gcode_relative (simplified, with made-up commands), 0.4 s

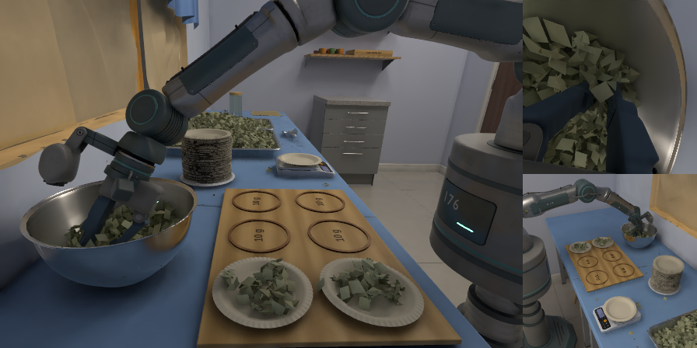R 867 122 55, 43 35 -83, 90 -8 43, 13. Base. Camera 617 531 342, -6 -94 -33, -100 5 3

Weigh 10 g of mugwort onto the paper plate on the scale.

G91 G1 X-3.1 Y-9.4 Z41.2 A-6.3 B-3.9 C-2.3 S13.0
